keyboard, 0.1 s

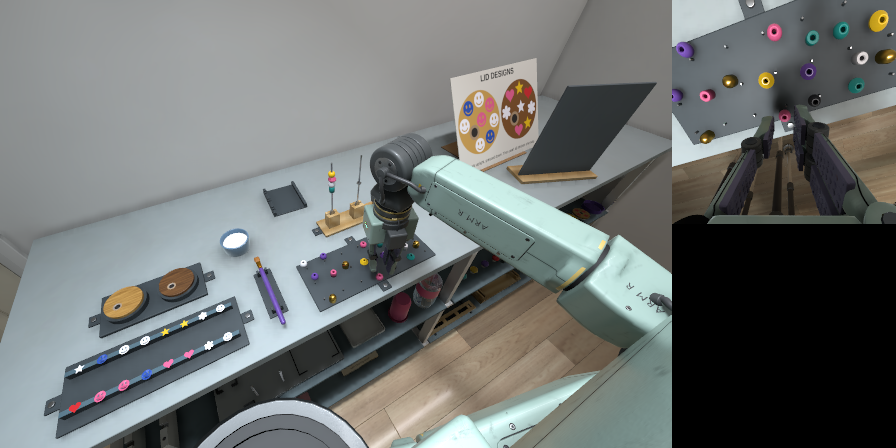R 96 468 352, 0 100 0, 98 0 18, 21. Base. Head -28 45. Camera 524, 0 71 71, 100 0 0

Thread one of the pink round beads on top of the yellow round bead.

> d1 f2
